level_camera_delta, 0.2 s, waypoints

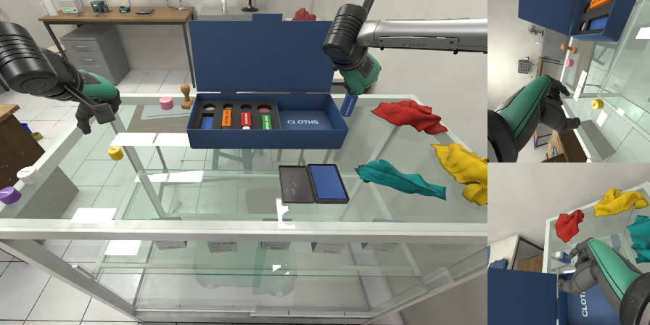R 269 248 563, -1 55 83, 90 36 -23, 33, tips 15 14 124, 15 80 126, 6 43 74, -10 40 66, -22 39 60. L -318 283 408, -47 87 17, -36 -1 -93, 35, tips 15 -12 125, 15 -81 125, 6 -43 74, -10 -40 66, -22 -39 60. Base. Head 0 44. Camera 413, 0 72 70, 100 0 0

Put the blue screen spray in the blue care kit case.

R520499496492495486501t500500500i500500500m500500500r500500500l500500500 L500499500500500500501t500500500i500500500m500500500r500500501l500500500 B500500500
